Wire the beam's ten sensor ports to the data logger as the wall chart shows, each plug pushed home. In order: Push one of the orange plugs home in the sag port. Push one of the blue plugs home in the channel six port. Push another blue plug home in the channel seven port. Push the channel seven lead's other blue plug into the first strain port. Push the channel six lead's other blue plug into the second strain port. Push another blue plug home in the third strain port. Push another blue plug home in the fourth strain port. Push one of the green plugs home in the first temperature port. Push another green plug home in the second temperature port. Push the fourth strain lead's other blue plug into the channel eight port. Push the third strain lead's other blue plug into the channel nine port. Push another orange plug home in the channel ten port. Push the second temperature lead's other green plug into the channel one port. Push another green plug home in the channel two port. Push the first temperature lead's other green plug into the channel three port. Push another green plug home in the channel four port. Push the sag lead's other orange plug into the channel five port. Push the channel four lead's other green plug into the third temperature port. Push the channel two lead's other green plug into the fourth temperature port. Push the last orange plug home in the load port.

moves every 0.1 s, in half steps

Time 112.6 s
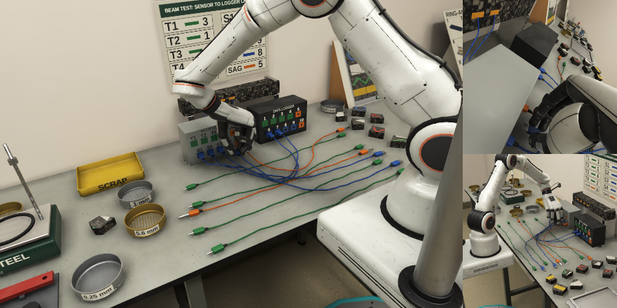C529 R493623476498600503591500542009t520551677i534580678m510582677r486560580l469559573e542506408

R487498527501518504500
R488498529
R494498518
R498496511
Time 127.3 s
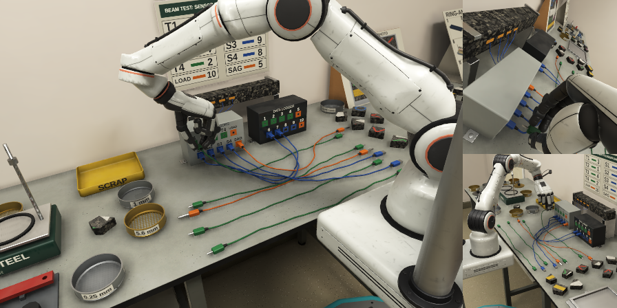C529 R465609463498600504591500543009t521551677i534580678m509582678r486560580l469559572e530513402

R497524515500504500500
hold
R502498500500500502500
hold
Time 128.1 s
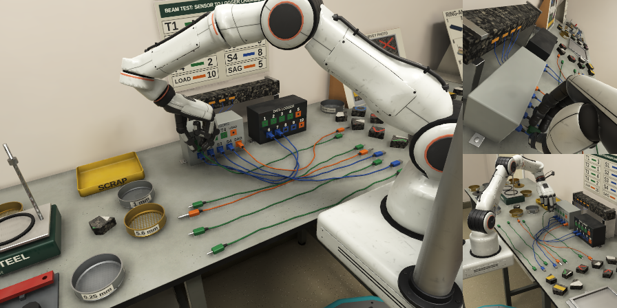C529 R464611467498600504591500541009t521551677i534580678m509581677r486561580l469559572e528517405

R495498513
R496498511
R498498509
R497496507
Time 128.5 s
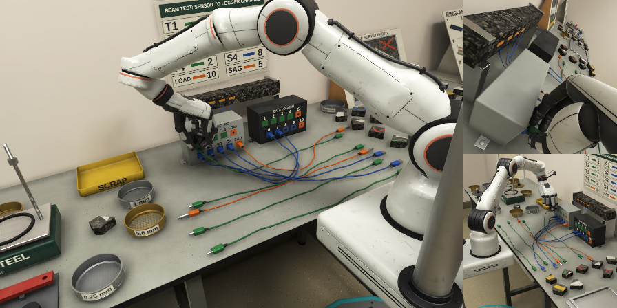C529 R462611469498600504591500541009t521551677i534580678m509581677r486561579l469559572e527520407

R499496506
R499498506500502502500
R497498507500506502500
R497498507500508500500
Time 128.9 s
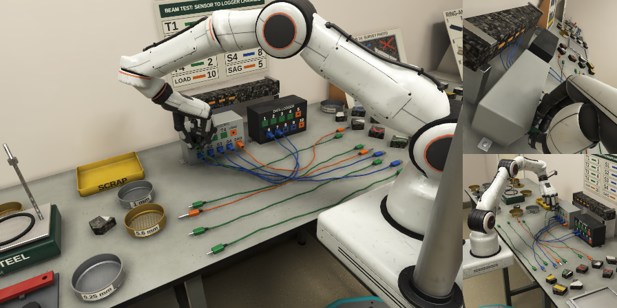C529 R462611470498600503592500538009t521551677i534580678m509581677r486561579l469559572e526522408

R498498509500510500500
hold
hold
hold
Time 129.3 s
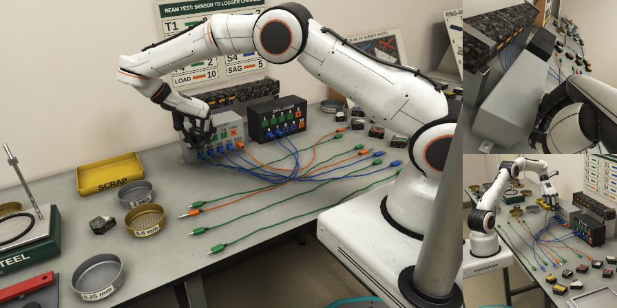C529 R461611471498600503594500535009t520551677i534580678m509581677r486561579l469559572e525524409

R500498502t503522492i497489496m499489495
Rt501508498i499496499m500496499
Rt500499500i500501500m500501500
Rt500499500m500501500
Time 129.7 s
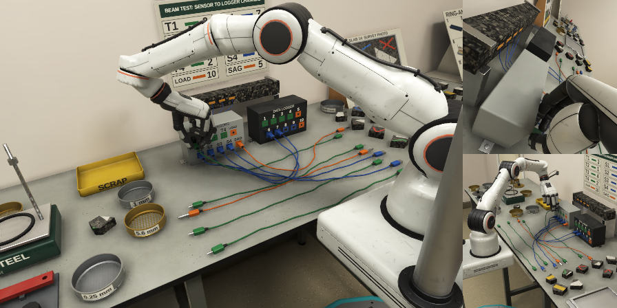C529 R461611471498600503594500535012t520549677i534581678m509583678r486561579l469559572e525525409

Rt501499500i500502500m500502500
Rt501499500
hold
Rm500500499
R504498499i501501499
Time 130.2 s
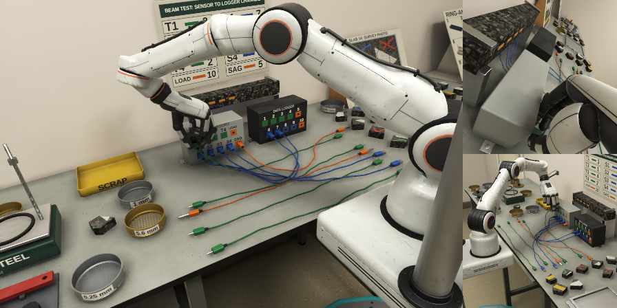C529 R461611471498600504594500535015t520548677i533582678m509585678r486561579l469559572e524525409

R506502491500498500500
R507506484500496500500i501502500
R505504487
R505500495i500500501m500499500
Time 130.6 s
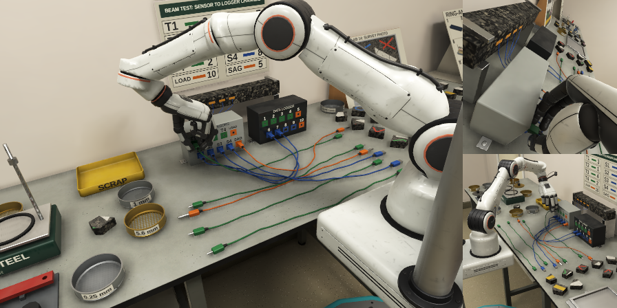C529 R462613469498600504593500536016t520548677i535585678m509585677r486561579l469559572e525523408

hold
hold
Rt501504500i499497500m500499501r500496514l501496513
Rt501506500i499494500m500497501
Rt501506500i499499500m500496501r500498511l501498509
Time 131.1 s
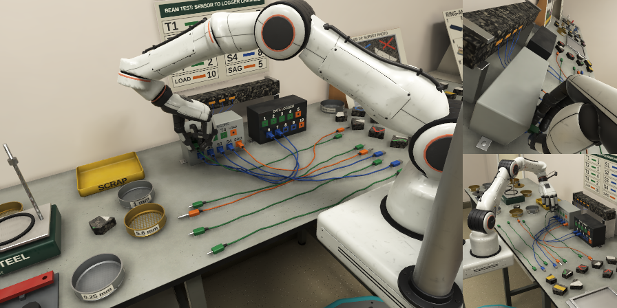C529 R462612469498600504593500536011t521550677i534583679m509583678r486557591l469555583e525523408

Rt501500500m500495500
Rt500503499i500497499m500499499
Rt501514496i499490497m500495497r500500498l500500498
Rt502525492i498486496m499491495r500500496l501500496
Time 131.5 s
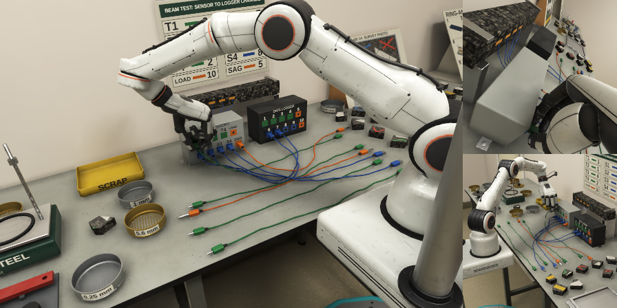C529 R462612469498600504593500536009t521551677i534582679m509580678r486557593l470555584e525523408

Rt504532487i496482493m499486493r500500496l501501496
Rr500500496l501501496
R498494500t504530488r500500496l501501496
R492492502r500500496
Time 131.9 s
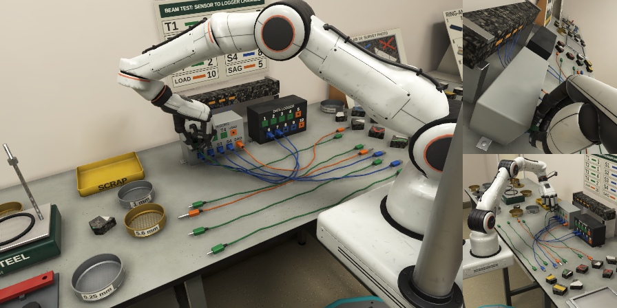C529 R462612469498600503593500536006t521554676i534582679m509580678r486557588l470556579e525523408

R491492508502500502500r500501496l500501497
R491494514i497481493r500501496l500501497
R492492518
R490494521r499501497l500501497
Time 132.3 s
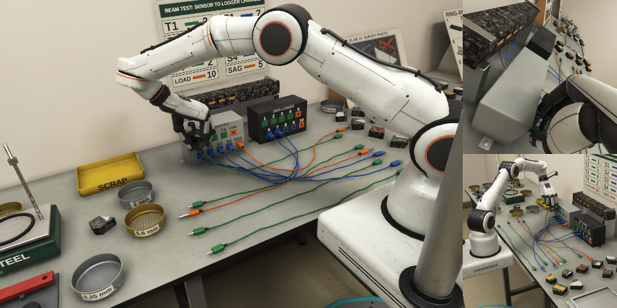C529 R461612470499600503594500535006t520554676i534583679m508580677r486558583l470558575e524525409

hold
Rr499502498l500501498
hold
hold
R497496507t504526490i496483494m500487494r500501500l500500501
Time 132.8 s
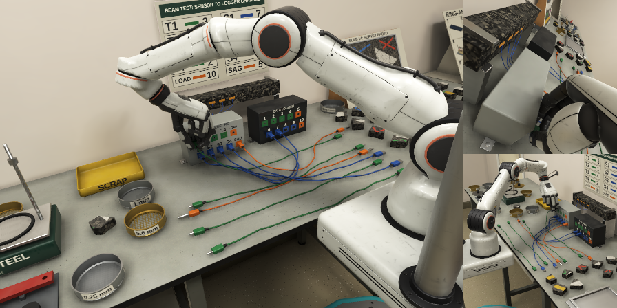C529 R460612471499600503594500535006t520554676i535583679m508581678r486560580l469559572e524526409

R501498504t503513495i498491496m500495497r500498503l501498505
R503498503t501498499i499500498m500503499r500498509l501497510
R503498503t501492500i500503499m500506500r500498507l500499507
R503496503t501492501m500506501l500499503
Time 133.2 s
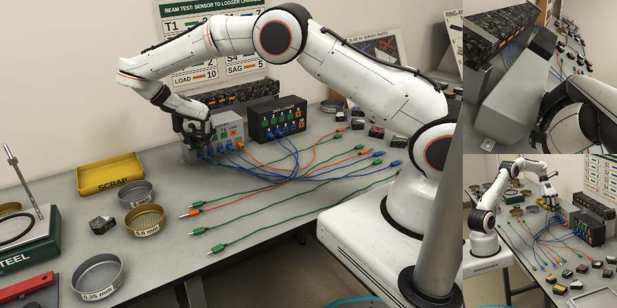C529 R461612471498600504593500536012t521551676i534585678m509584677r486557588l469556581e524525409

R504494501t501493501i500502500m500505501r500500503l500500502
R506488499t500498501m500501501r500500503l501500502
R505482497m500499500r500500503l501500502
R506468491500496500500t500501500i500501500r500500503l501500502
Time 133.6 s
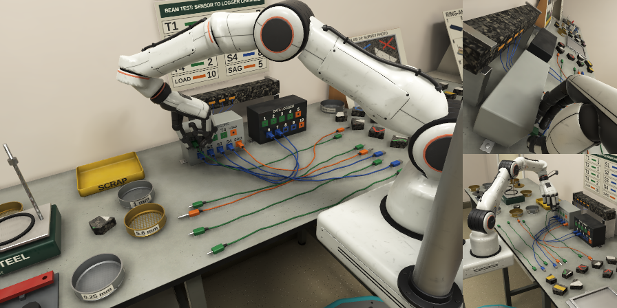C529 R461610471498600505593501536021t521545677i534587678m509587678r486557591l469556583e525523408

R510458481500492500500l501499502
R514462470500480500500i500499500
R516482462500470498500
R518496459500466498500
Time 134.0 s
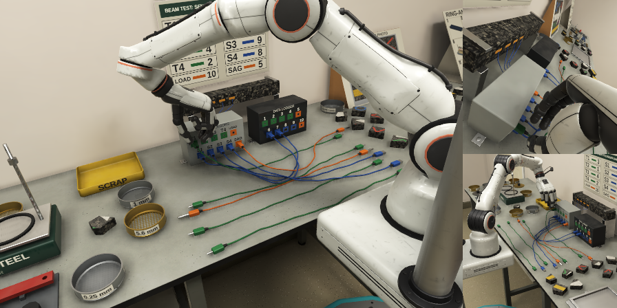C529 R463604465497600504587500550020t521546677i534587678m509587678r486557593l470555585e531513403

R518500459500466500500
R518502459500466500500
R516502460500466500500
R516502460500466500500
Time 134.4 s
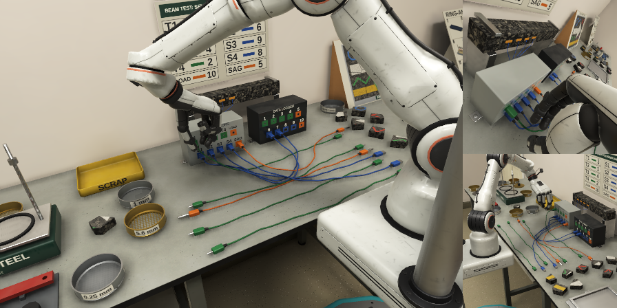C529 R466605457496600503571500571019t521546677i534586678m509587678r486557594l470555585e540502395

R518500459500466500500
R518498459500466500500
R516498462500466498500
R516500462500466498500
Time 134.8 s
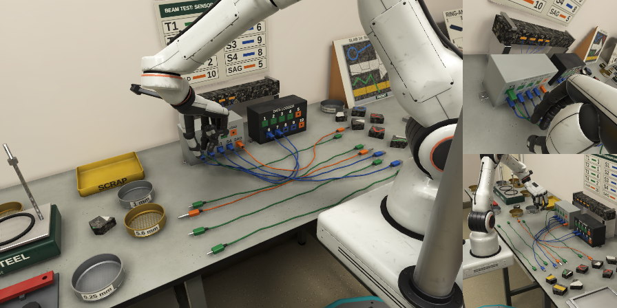C529 R470605448496600502550500587019t521546677i534586678m509587678r486557594l470555585e549495389

R516502462500466500500
R517506464500464500500
R515510464500464500500
R515512466498466500500
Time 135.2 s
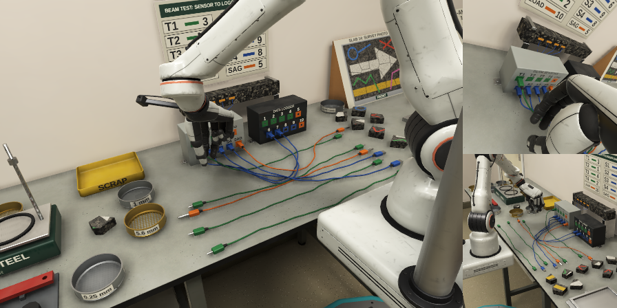C529 R473607440497600501524499597019t521546677i534586678m509587678r486557594l470555585e558489384

R514514468498466500500
R514516468500466500500
R514518468500466500500
R514520468500466502500
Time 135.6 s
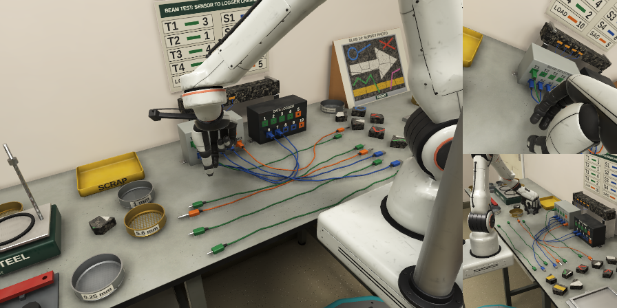C529 R475611432497600500498500600019t521546677i534586678m509587678r486557593l470555585e566487382

R512520471500466502500
R512520471498468500500
R513520473498470500500
R510516478498476500500
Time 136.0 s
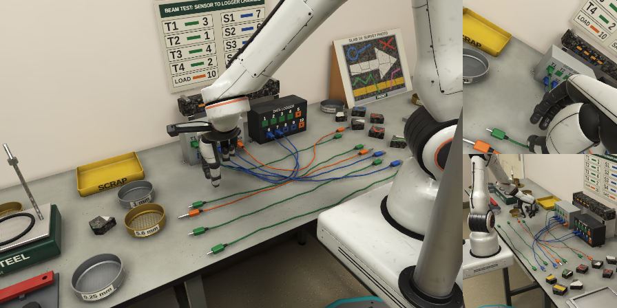C529 R478616426497600499473500596019t521546677i534586678m509587678r486557593l470555585e571485380

R507510484500484500500
R505504493500492500500
hold
hold
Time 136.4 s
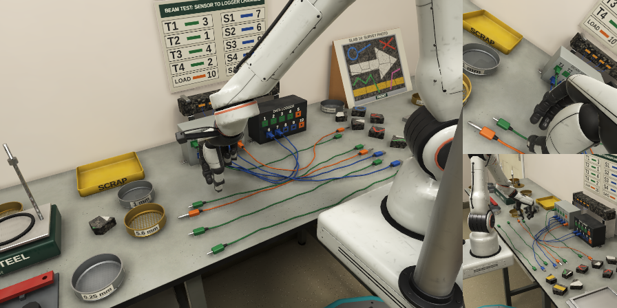C529 R479618424497600499465500594019t521546677i534586678m509587678r486557594l470555585e573485380

hold
hold
R492512500
R483526497
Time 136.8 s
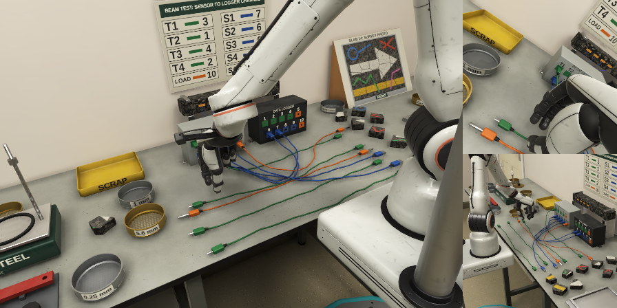C529 R477620424497600499466500594019t521546677i534586678m509587678r486557593l470555585e571485380

R478534494500498500500
R481532496
R489530498
R495526497
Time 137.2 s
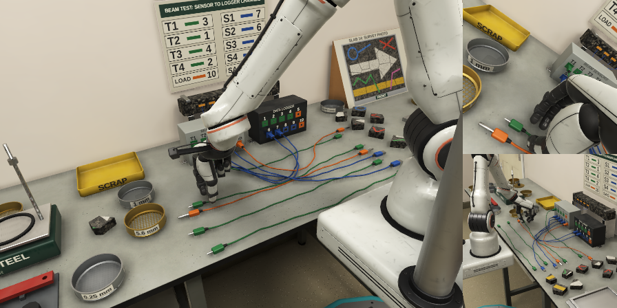C529 R473627423498600499465500594019t521546677i534586678m509587678r486557594l470555585e563488381

R492516493500500502500
R485508489
R481502488
R477500487
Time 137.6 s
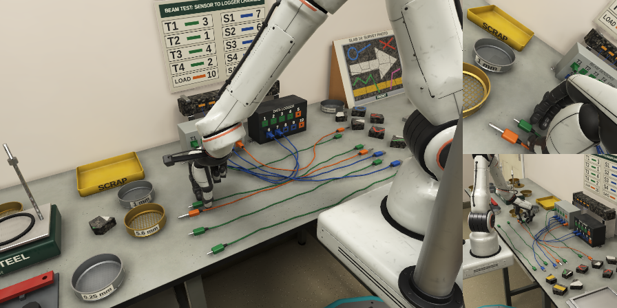C529 R470629420497600499465500594019t521546677i534586678m509587678r486557594l470555585e559489381

R477498489
R480498492
R487500495
R493504497
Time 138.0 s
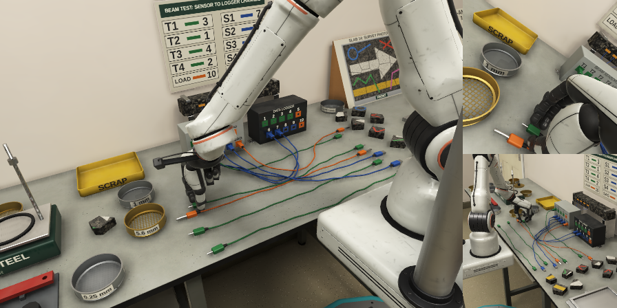C529 R466629419497600499465500594019t521546677i534586678m509587678r486557594l470555585e556490381

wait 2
R502502500
hold
Rt502503500i500498500m500497500
Rt501505500i500496500m500495500
Ri500495500m500495500
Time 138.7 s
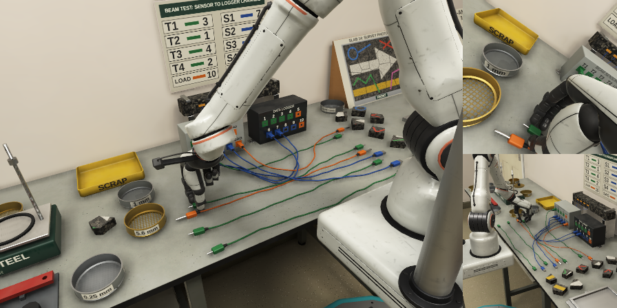C529 R465629418497600499465500594016t520547677i534584678m509584678r486557594l470555585e555491381

Rt501506500i500495500m500495500
Rt501502500i500499500m500499500
Rt502512496i499496498m500496497r500500498l500500498
Rt503523492i498491496m499491495r500500496l501500496
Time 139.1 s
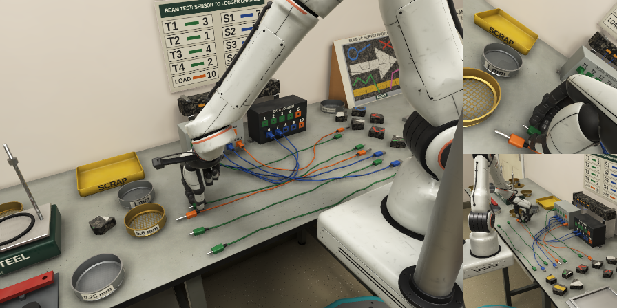C529 R465629418497600499465500594012t520549677i534582678m509582678r486557593l470555585e555491381

Rt504531488i497487495m499487494r500500496
Rt504529489m499487494r500500496l501501496
R502498502i498486495m499486494r500500496l501501496
R502490502i498486495r500501496
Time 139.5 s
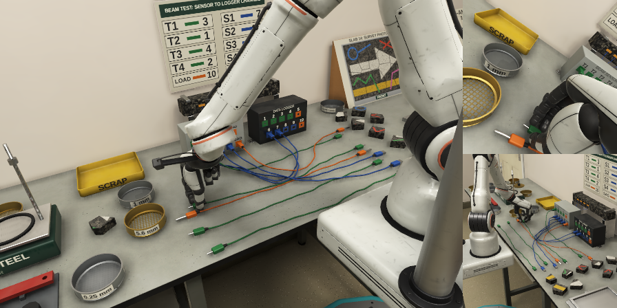C529 R465630418497600499465500594009t520551676i533582678m509581677r486557587l470556579e555491381

R502478502500502500500r500501496l500501497
R505466505500506500500r500501496l500501497
R505454513500516500500
R507450523500528500500r499501497l500501497
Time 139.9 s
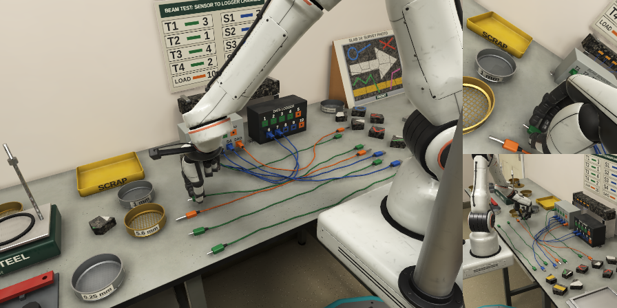C529 R466623420496600499471500596009t520551676i534581678m508581678r486558583l470557575e559489380

R508454529500534500500
R509460531500536500500
R508466529500536500500r500502499l500501499
R507466531500536498500
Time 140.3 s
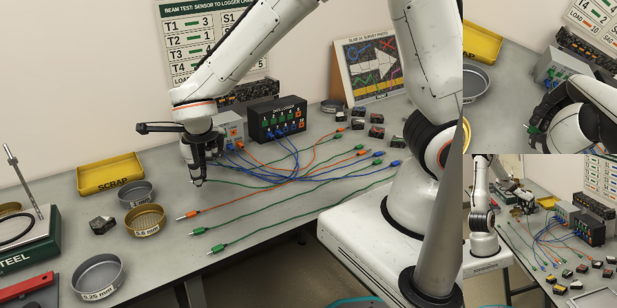C529 R467614426495600500497500600009t520551676i534581678m508581678r486559580l469559573e559489381

R507468531500536498500
R509472533500536498500r499502499
R509476535502536500500
R510480537502536500500
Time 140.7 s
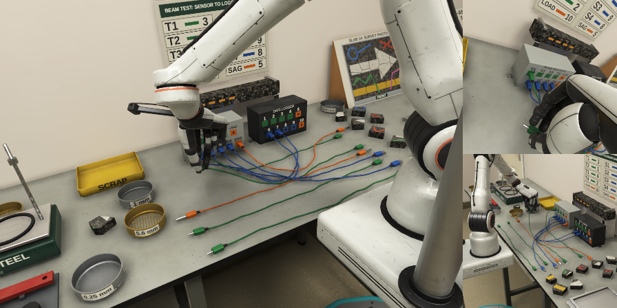C529 R468608434496600501524500597009t520551676i534581678m508581678r485561580l469559573e556490383

R510484539500536498500
R511490541500536498500
R509494543500536500500
R509496543502536500500
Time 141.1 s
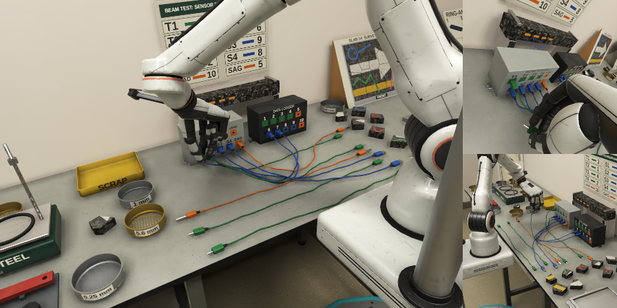C529 R470605443496600501550501587009t520551676i534581678m508581678r485561580l469559572e550494387

R512498545502536500500
R512498545500536500500
R512498547500536500500
R510498545500536500500
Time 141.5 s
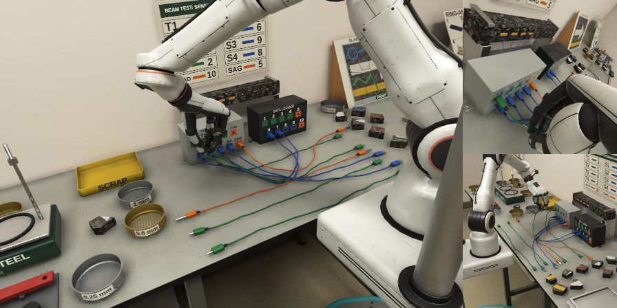C529 R472605453497600503572500570009t520551676i534581678m508581678r485561580l469559572e544499393

R510498545500536500500
R510500545500534500500
R508508545502530500500
R505518542502526500500
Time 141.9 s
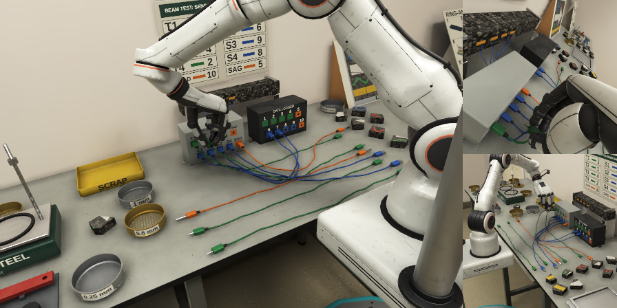C529 R473606463498600503587500549009t520551676i534581678m508581678r485561580l469559572e538506401

R501526533500516500500
R497526523500506500500
R498516511
Rt503528489
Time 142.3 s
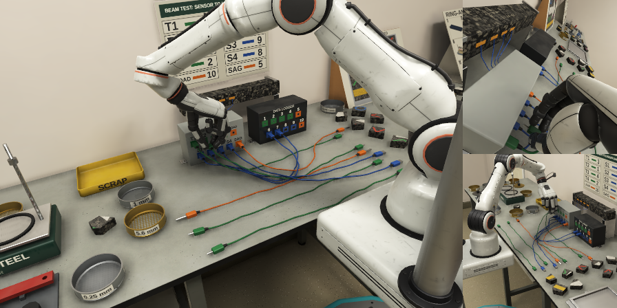C529 R473611468499600503591500542009t520551676i534581678m508581678r485561580l469559572e533512405

hold
hold
R502498500
hold
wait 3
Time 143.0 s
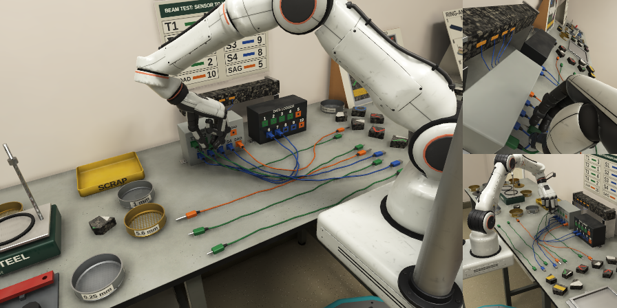C529 R473611468498600504591500542009t520551676i534581678m508581678r485561580l469559572e534511405

R500498508500496500500
R495496517500492500500
R494498518498494500500
R495498515
